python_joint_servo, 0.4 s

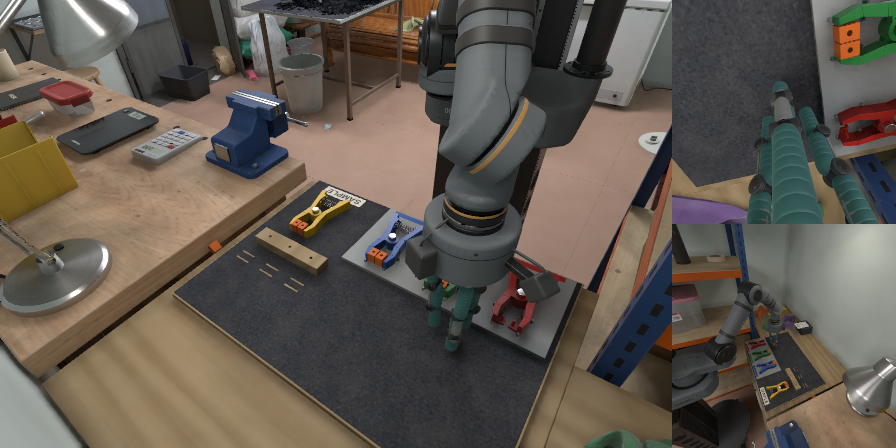R joints 5 -33 40 100 -12 47 77, 558 167 49, 0 0 -100, -88 -47 1, 33. Torso joints 764. Base. Camera 902 261 529, -59 -48 -65, -59 81 -7
arm.servo_j([0.084, -0.569, 0.691, 1.748, -0.214, 0.824, 1.346])
arm.gripper.move(0.033)
torso.move(0.764)
base.move(0.000, 0.000, 0.000)

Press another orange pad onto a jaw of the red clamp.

arm.servo_j([0.088, -0.576, 0.713, 1.766, -0.202, 0.776, 1.364])
